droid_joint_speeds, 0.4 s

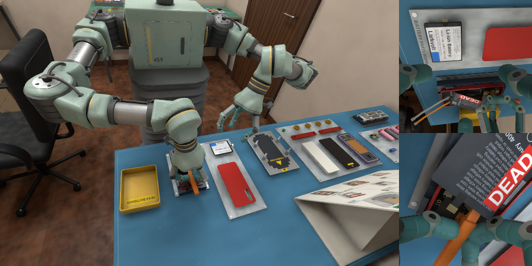R joints 85 16 -90 92 108 -93 11, 526 11 842, 11 16 -98, -5 99 15, 8, tips 0 -15 129, 6 9 131, -5 9 130. L joints 69 50 -55 127 -129 111 69, 426 166 931, 14 -34 -93, 84 54 -7, 78, tips 0 47 147, 41 -24 147, -40 -23 147. Torso joints 296. Base. Camera 806 -85 1345, -66 24 -71, 25 96 9

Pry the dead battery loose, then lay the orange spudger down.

[-0.03, 0.02, 0.05, -0.22, 0.02, 0.00, -0.25, 0.90, 0.000, 0.000, 0.000, 0.000, 0.000, 0.000, 0.000, 0.000, 0.000, 0.00, 0.00, 0.00, 0.00, 0.00, 0.00, 0.00, 0.45, 0.000, 0.000, 0.000, 0.000, 0.000, 0.000, 0.000, 0.000, 0.000, 0.000, 0.000, 0.000, 0.000]
